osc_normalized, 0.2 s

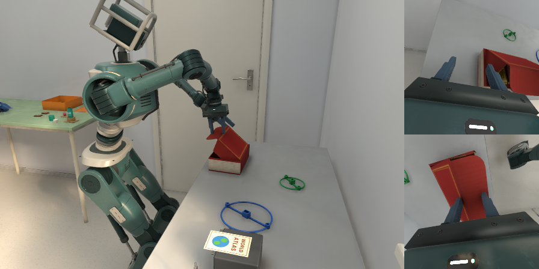R 410 94 159, 13 -4 -99, -97 21 -14, 44. L 461 271 127, 77 -29 -57, -28 -95 10, 70. Base. Camera 491 -1199 611, -11 93 -34, 99 12 -1

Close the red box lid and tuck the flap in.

[-0.002, 0.000, -0.006, 0.000, 0.000, 0.000, 0.20, 0.088, -0.017, 0.026, -0.006, 0.185, -0.037, -0.27, 0.000, 0.000, 0.000]
